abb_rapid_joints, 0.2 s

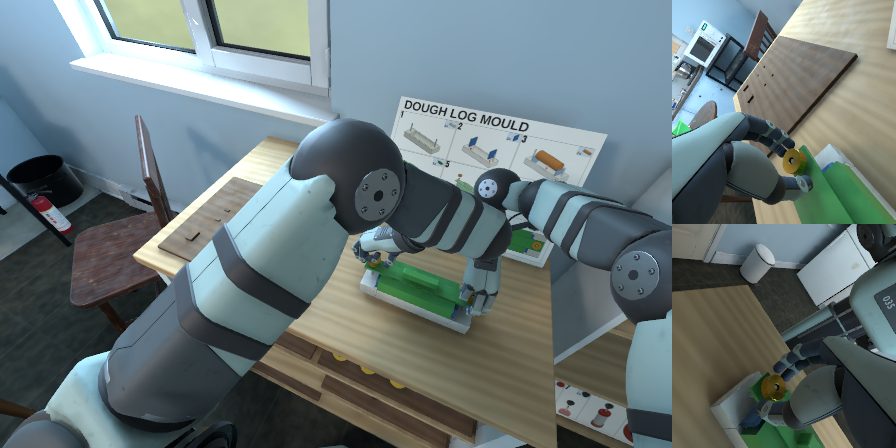R joints 116 -8 11 58 -43 -96 -132, 484 -82 903, 0 0 -100, -98 -18 0, 33, tips 12 16 104, 20 62 105, 5 62 105, -8 34 55. L joints 128 -18 35 83 74 -42 74, 490 110 905, 1 0 -100, 0 -100 0, 33, tips 13 -16 105, 19 -62 106, 5 -63 106, -8 -34 55. Torso joints 667. Base. Head 24 47. Camera 128 33 1400, 62 28 -73, 41 -91 0
T_ROB_R: MoveAbsJ [115.8,-8.4,10.6,58.4,-43.0,-95.5,-132.3], vmax, fine, tool0;
T_ROB_R: g_MoveTo 33.3;
T_ROB_R: Set_thumb [12.2,16.3,104.4];
T_ROB_R: Set_index [19.7,62.2,105.2];
T_ROB_R: Set_middle [5.0,62.2,105.0];
T_ROB_R: Set_ring [-8.4,33.9,55.3];
T_ROB_L: MoveAbsJ [127.7,-18.1,34.5,82.7,73.9,-42.4,74.0], vmax, fine, tool0;
T_ROB_L: g_MoveTo 33.5;
T_ROB_L: Set_thumb [13.0,-16.2,104.8];
T_ROB_L: Set_index [19.4,-62.0,105.7];
T_ROB_L: Set_middle [4.8,-62.7,105.7];
T_ROB_L: Set_ring [-8.2,-33.8,55.0];
Set_torso [666.9];
Set_base [0.0,0.0,0.0];
Set_head [24.4,46.9];

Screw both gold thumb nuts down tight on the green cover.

T_ROB_R: MoveAbsJ [115.5,-8.5,10.8,58.1,-42.8,-95.6,-132.3], vmax, fine, tool0;
T_ROB_R: g_MoveTo 26.8;
T_ROB_R: Set_thumb [12.2,20.3,104.4];
T_ROB_R: Set_index [19.7,58.2,105.2];
T_ROB_R: Set_middle [5.0,58.7,105.0];
T_ROB_R: Set_ring [-8.4,33.9,55.4];
T_ROB_L: MoveAbsJ [127.7,-18.0,34.4,82.6,73.8,-42.4,73.9], vmax, fine, tool0;
T_ROB_L: g_MoveTo 24.7;
T_ROB_L: Set_thumb [13.0,-21.2,104.8];
T_ROB_L: Set_index [20.4,-56.5,105.7];
T_ROB_L: Set_middle [5.8,-57.7,105.7];
T_ROB_L: Set_ring [-8.2,-34.1,54.7];
Set_base [-0.1,0.2,0.0];
